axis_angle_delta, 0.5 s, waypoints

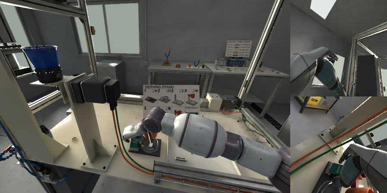R 704 161 62, 35 1 -94, 0 100 1, 36, tips 21 19 154, 21 97 154, 8 54 93. L 294 619 769, 93 27 -25, 0 -68 -73, 119, tips 21 14 152, 30 -130 154, 6 -130 154. Base. Head 10 27. Camera 230 16 600, 88 15 -45, 17 -98 0

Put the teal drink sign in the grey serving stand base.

right position: 0.0 0.0 0.0; rotation: 0.30 -0.92 0.24 0.1; gripper: 2.7; thumb: 0.0 0.7 0.0; index: 0.0 -0.7 0.1; middle: 0.0 0.0 0.0
left position: 0.0 0.0 0.0; thumb: 0.0 0.0 0.0; index: 0.0 0.0 0.0; middle: 0.0 0.0 0.0
base: 0.0 0.0 0.0
